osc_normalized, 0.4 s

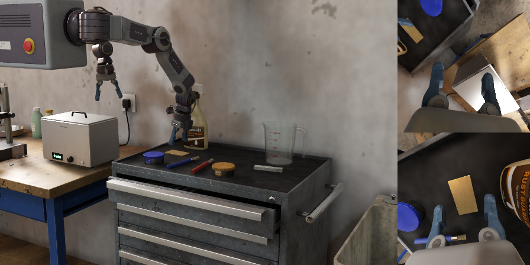R 460 -236 162, 2 21 -98, 100 -9 0, 72. L 312 -18 339, -2 -13 -99, -60 80 -9, 72. Base. Camera -1071 -1261 603, 83 51 -22, 52 -85 0

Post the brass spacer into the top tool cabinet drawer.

[-0.006, 0.003, -0.057, 0.000, 0.000, 0.014, -0.69, 0.000, 0.000, 0.000, 0.000, 0.000, 0.000, -1.00, 0.000, 0.000, 0.000]
